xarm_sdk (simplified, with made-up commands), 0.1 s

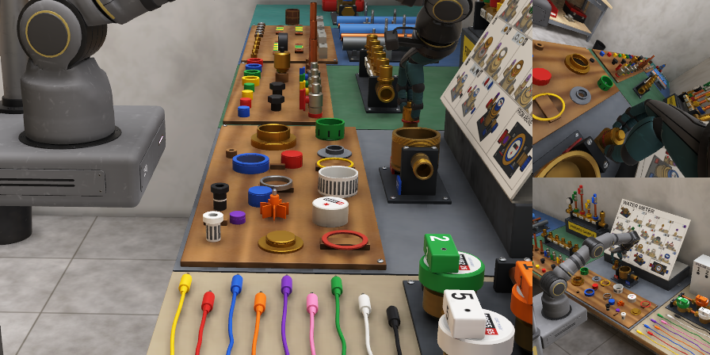R 573 66 922, 0 0 -100, -15 99 0, 23, tips 13 19 105, 20 55 105, 5 54 106. Base. Camera 389 -1261 1264, -3 95 -32, 100 3 0
arm.set_servo_cartesian([572.9, 65.7, 921.9, 180.0, 0.0, -171.4])
arm.set_gripper_position(242)
arm.move_thumb(12.6, 18.8, 104.5)
arm.move_index(20.1, 55.0, 105.1)
arm.move_middle(5.2, 53.8, 105.6)
base.move(0.0, 0.0, 0.0)

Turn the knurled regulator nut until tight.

arm.set_servo_cartesian([572.3, 64.3, 921.3, 180.0, 0.0, -170.4])
arm.set_gripper_position(216)
arm.move_thumb(12.6, 21.8, 104.5)
arm.move_index(20.1, 56.0, 105.1)
arm.move_middle(5.2, 53.4, 105.3)
base.move(-0.1, -0.1, 0.0)
